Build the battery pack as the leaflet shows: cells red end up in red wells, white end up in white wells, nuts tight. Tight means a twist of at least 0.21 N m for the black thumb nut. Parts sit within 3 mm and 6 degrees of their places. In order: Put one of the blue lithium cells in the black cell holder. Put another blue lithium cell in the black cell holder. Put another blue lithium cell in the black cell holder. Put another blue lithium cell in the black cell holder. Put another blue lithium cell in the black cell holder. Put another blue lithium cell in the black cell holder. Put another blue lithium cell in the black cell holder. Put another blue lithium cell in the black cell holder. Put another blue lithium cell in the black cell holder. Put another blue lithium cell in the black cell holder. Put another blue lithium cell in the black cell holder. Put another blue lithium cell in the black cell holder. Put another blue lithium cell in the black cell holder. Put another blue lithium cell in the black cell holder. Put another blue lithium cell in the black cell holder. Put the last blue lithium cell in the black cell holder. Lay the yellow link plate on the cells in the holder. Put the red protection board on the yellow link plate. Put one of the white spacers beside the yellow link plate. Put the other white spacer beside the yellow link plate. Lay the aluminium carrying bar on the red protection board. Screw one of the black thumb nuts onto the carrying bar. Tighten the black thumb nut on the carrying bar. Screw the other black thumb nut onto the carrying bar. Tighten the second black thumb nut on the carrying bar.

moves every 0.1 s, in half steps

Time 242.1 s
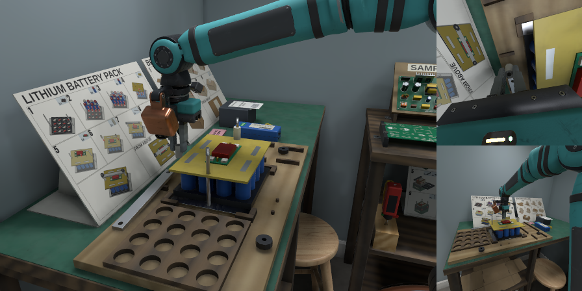C522 R476582448500600500594500465016

R530404438
R539414420
R546428404
R549438397
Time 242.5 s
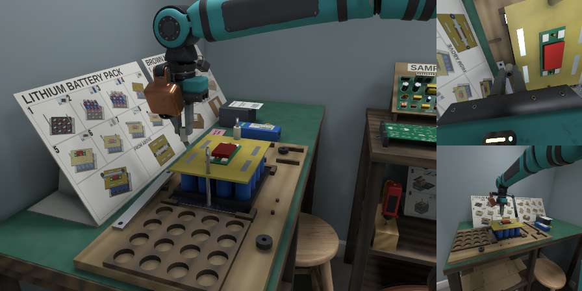C522 R480569438500600501594500465016

R549446395
R550448394
R549448397
R548452399
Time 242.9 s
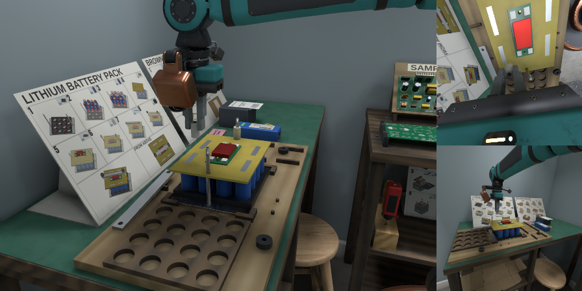C522 R489559418500600501594500465016

R540468417
R530486438
R519498465
hold
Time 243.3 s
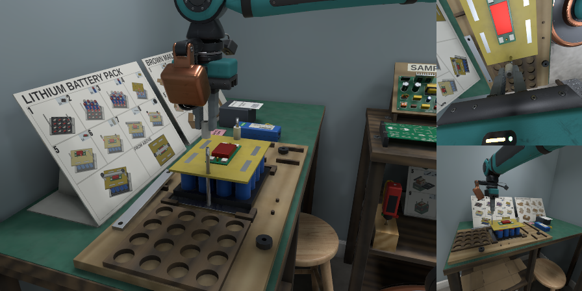C522 R494555406500600501594500465016

hold
R502498499
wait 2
R502500499
R502506499
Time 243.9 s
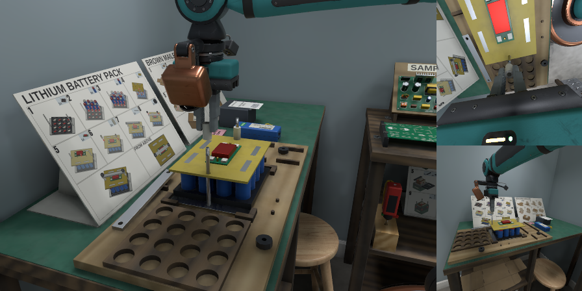C522 R495555405500600500594500465016

R502510499
R502512499
R502512499
R502512499
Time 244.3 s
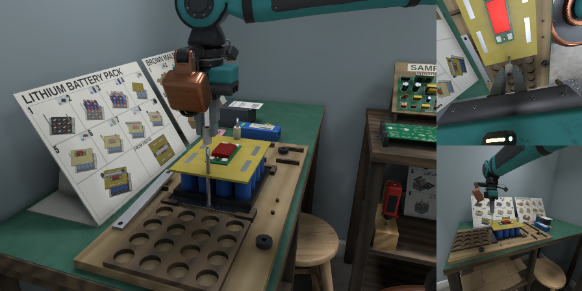C522 R495558405500600500594500465016

R502512499
R502512499
R503514501
R503514501
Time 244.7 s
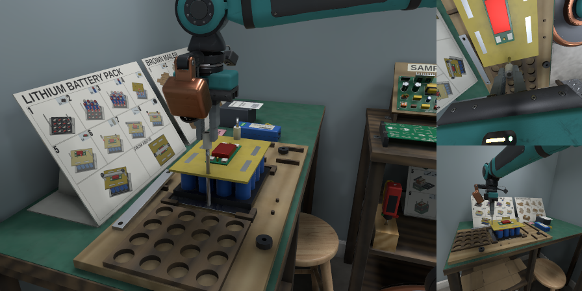C522 R495561405500600500594500465016

R503510501
hold
hold
R502498499
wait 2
R502514499
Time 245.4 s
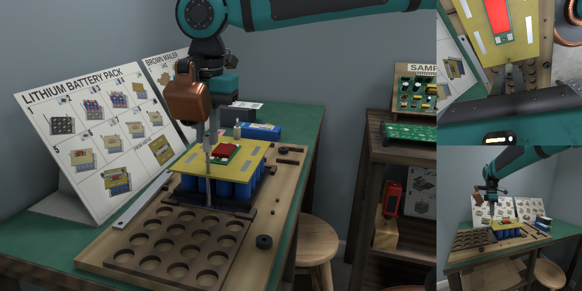C522 R495562405500600500594500465016

R502532499
R502550499
R503554501
R503550501
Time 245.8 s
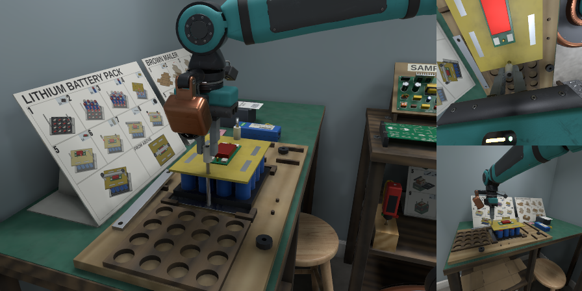C522 R495568405500600500594500465016

R502538499
R502522499
hold
hold
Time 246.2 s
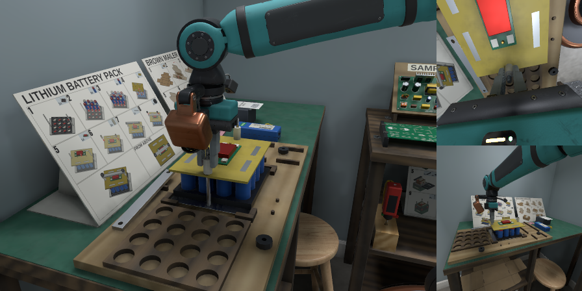C522 R495574405500600500594500465016

hold
hold
R502498499498500501511
hold
hold
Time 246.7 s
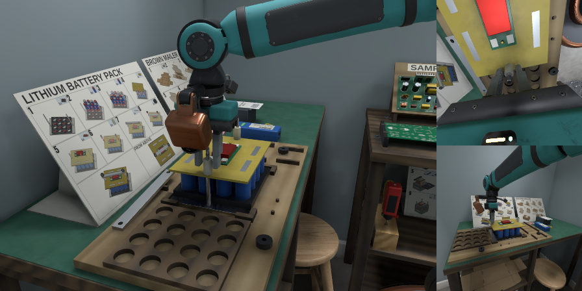C522 R495574405500600499594500465027

hold
R503486501
R503466501
R503444501
R502428499
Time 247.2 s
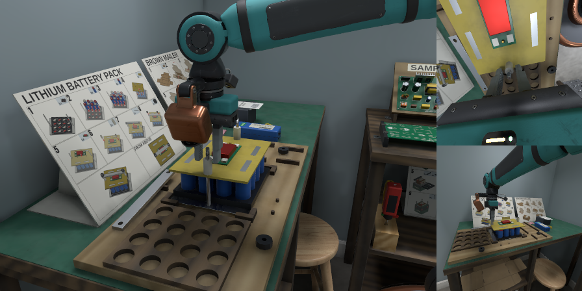C522 R495571405500600499594500465027

R488418502
R469412507
R437424515
R405452520
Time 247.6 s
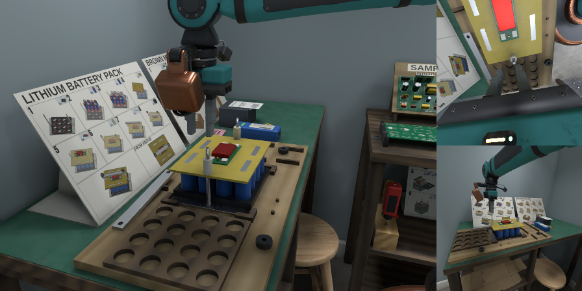C522 R490556406500600499594500465027

R385484523502500499503
R377510526
R388534524502500499504
R408560521
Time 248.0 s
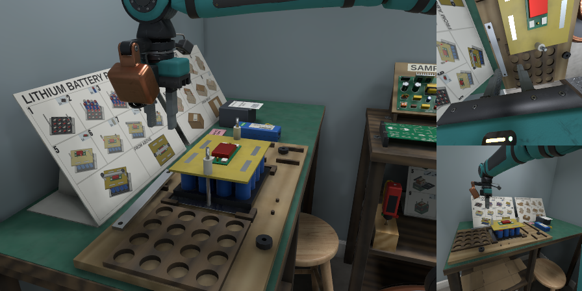C522 R470556410500600500594500465033

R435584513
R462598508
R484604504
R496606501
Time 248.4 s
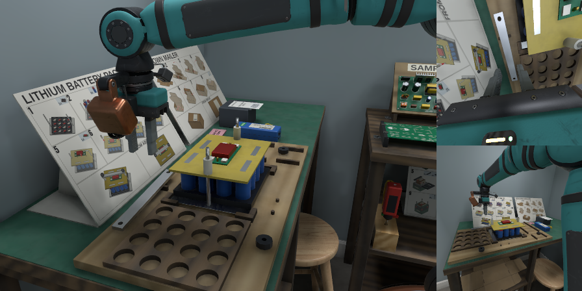C522 R461572412501600500594499465033

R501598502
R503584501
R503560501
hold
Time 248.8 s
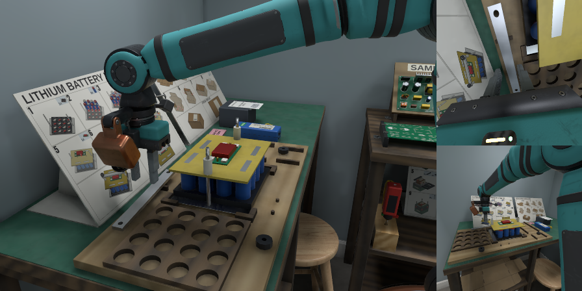C522 R461587412500600500594500465033

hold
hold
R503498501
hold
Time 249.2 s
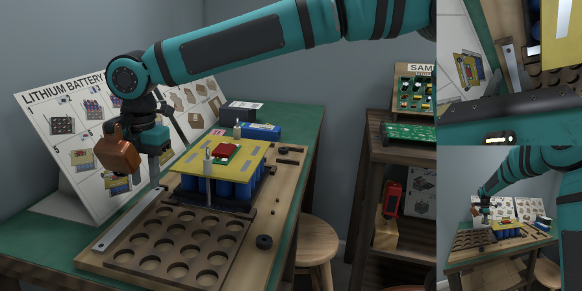C522 R461589412500600500594500465033

hold
R498500482
R492502460
R485506435
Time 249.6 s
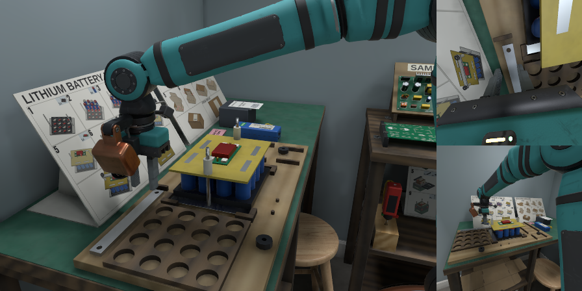C522 R461589410500600500594500465033

R482506421498500501497
R481506426
R487504441
R494500466
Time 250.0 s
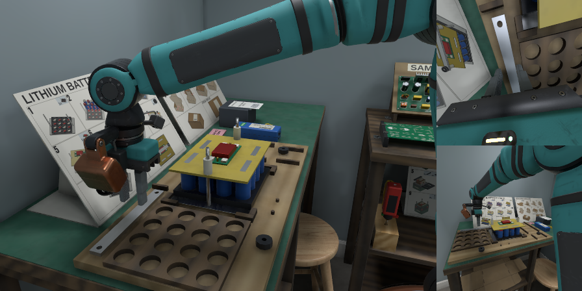C522 R457591398500600500594500465030

R499498485
hold
hold
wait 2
R501514497
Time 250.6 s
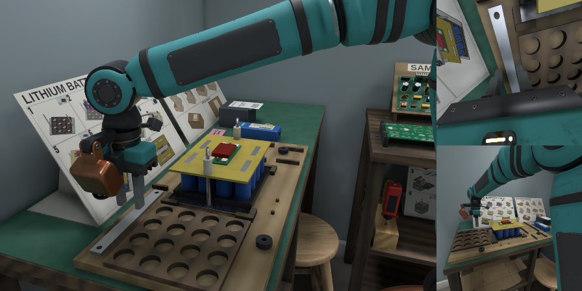C522 R457591396500600500594500465030

R500528496
R500540494
R502538495
R504524499
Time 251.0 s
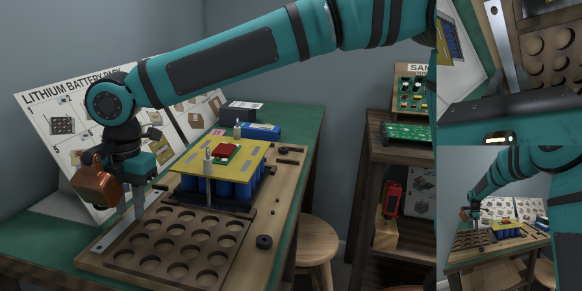C522 R456596395500600500594500465030

hold
R503500501501500502500
R502498499501500502483
hold
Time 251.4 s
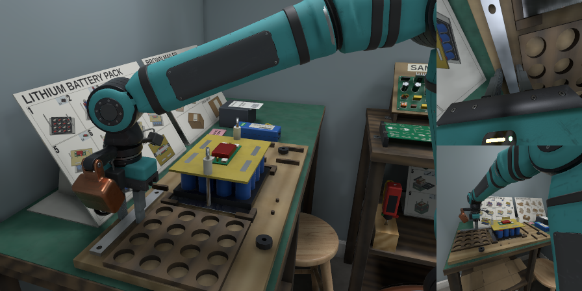C522 R457598395500600500594500465023

hold
hold
R501494502
R503476501
R503454501500500500500
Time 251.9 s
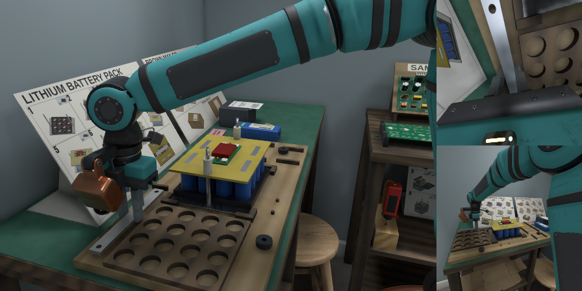C522 R457597395500600500594500465023

R505430502
R508414505
R523398517
R543388529
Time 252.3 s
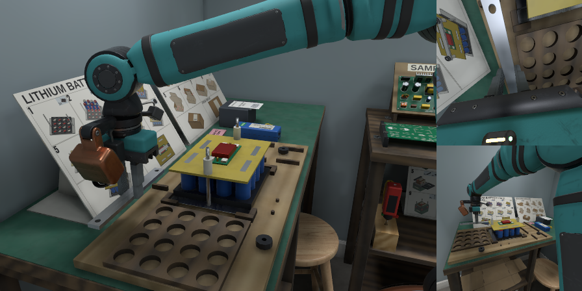C522 R458585395500600500594500465023

R569396549
R589414563
R604438575
R611452581
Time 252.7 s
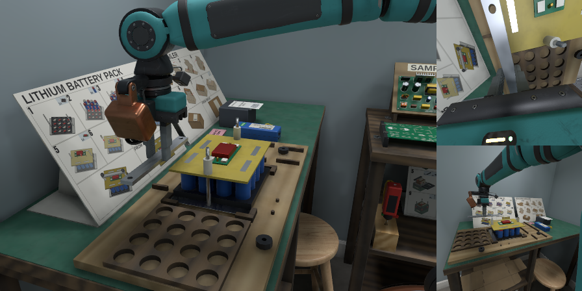C522 R471570405499600500594501465023

R616460583
R616462583
R616464583502500499500
R612466578
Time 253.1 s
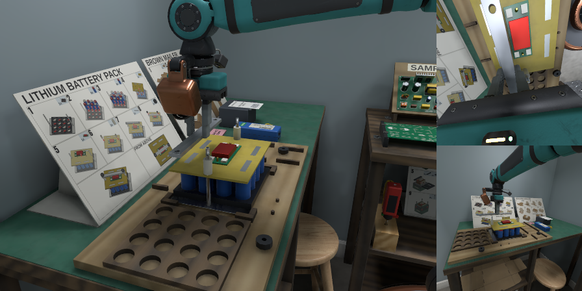C522 R492563421499600500594501465023

R594480565
R572494550
R541504530
hold
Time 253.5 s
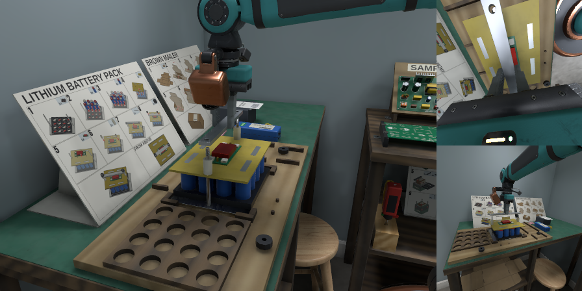C522 R503562428499600500594501465023

R508500504
hold
R502496499
hold
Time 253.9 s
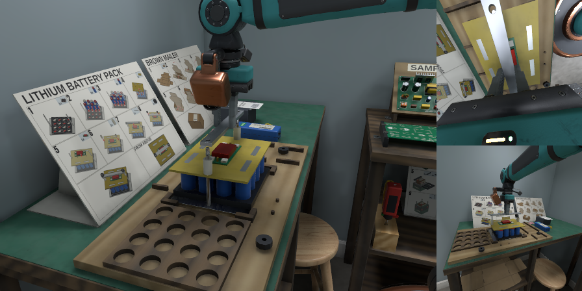C522 R504562429500600500594500465023

hold
R502498499
R502502499502500499500
R502506499504500499500
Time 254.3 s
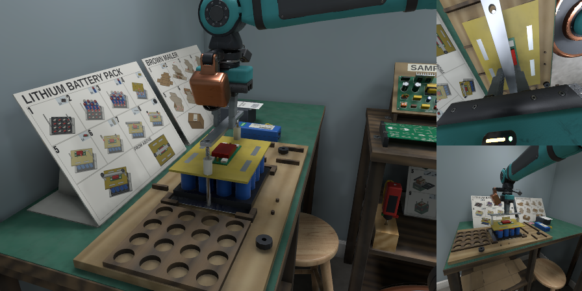C522 R504562429500600501594500465023

R502508499
R502510499
R502510499
R502510499
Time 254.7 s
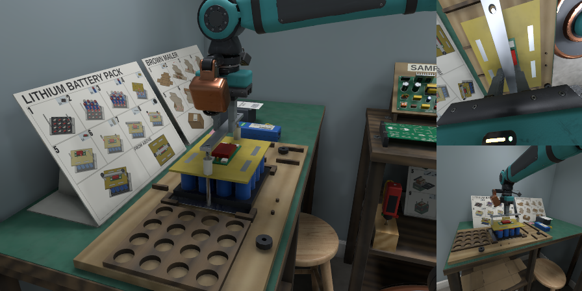C522 R504565429500600502594500465023

R502510499
R502510499
R502510499
R502510499
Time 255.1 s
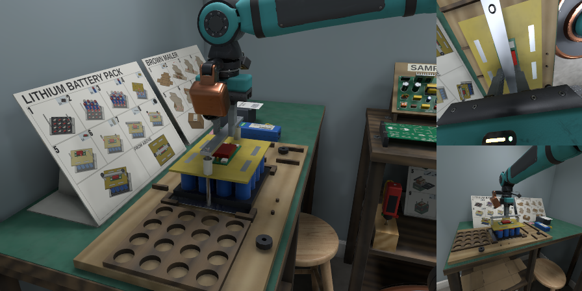C522 R504567429501600502594500465023

R502510499
R502510499
R503510501
R503510501
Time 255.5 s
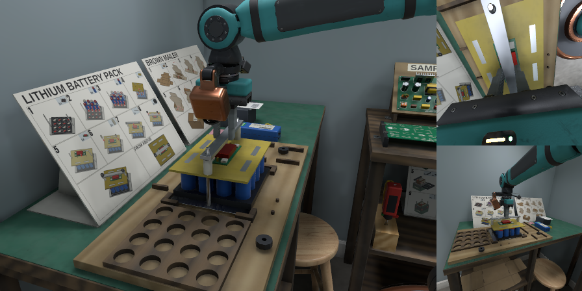C522 R504569429500600502594500465023

hold
R502502499
R502500499502500499500
hold
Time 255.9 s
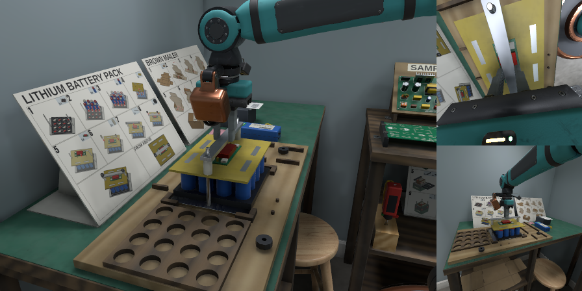C522 R504570429500600501594500465023

hold
hold
R502498499502500499510
hold
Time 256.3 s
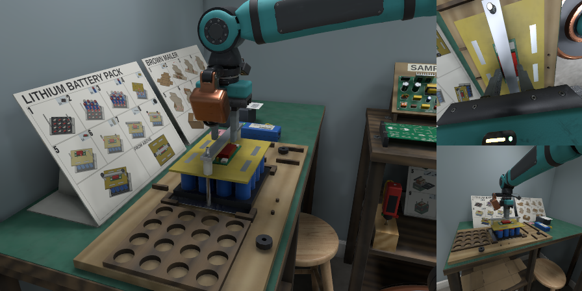C522 R504570429501600502594500465033

hold
hold
R502486499
R502466499
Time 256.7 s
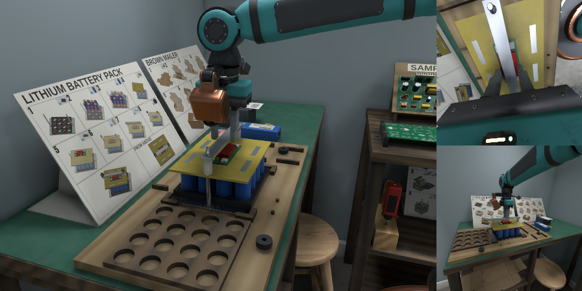C522 R504569429501600502594500465033

R510454509
R527452526
R549466552498500501500
R573482576
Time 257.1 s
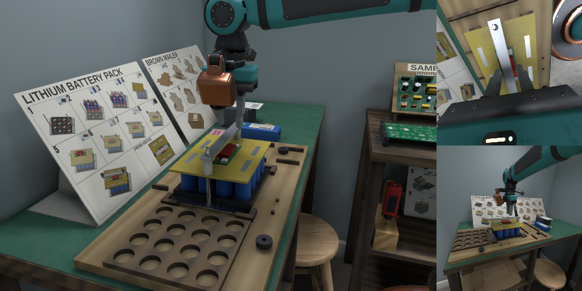C522 R507563432501600502594500465033

R590496593
R597502601
R600504604500500500503
R601504606
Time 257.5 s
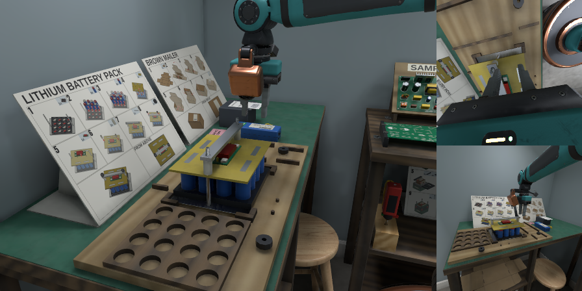C522 R524563451500600501594500466036

R600508604500500500500
R597512603500500500500
R590530595500500500503
R579556582
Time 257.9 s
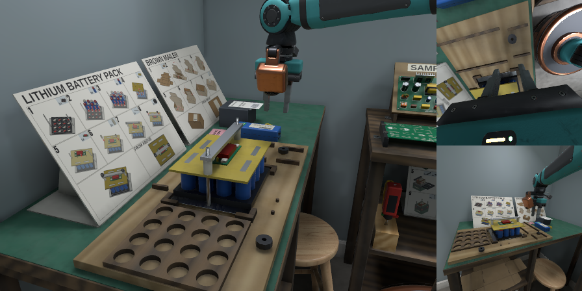C522 R540566468499600500594501466039

R561582561
R538600539
R520602520
R509592507
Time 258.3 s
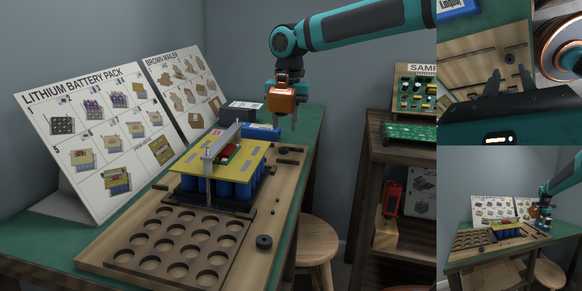C522 R546582475500600500594500466039

R504566500
R501536497500500500500
R501512497
hold
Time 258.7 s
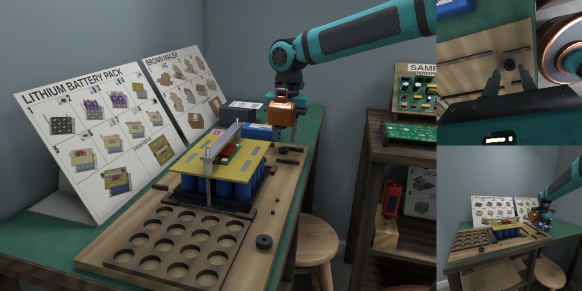C522 R547589475500600500594500466039

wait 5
R501498497
hold
hold
R501518497
R501536497
R501548497
